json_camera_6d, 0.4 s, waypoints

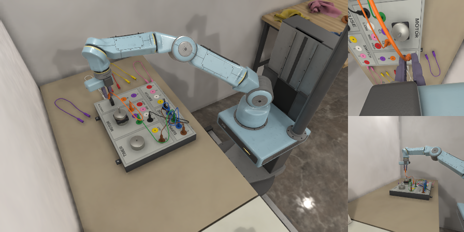R -269 -94 1051, 8 74 67, -79 46 -41, 11. Base. Camera 918, -2 -67 -74
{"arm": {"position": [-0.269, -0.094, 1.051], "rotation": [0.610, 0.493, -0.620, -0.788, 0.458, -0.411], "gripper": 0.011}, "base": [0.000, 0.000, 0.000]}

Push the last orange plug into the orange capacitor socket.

{"arm": {"position": [-0.248, -0.149, 1.131], "rotation": [0.274, 0.415, -0.868, -0.956, 0.219, -0.197], "gripper": 0.000}, "base": [0.000, 0.000, 0.000]}
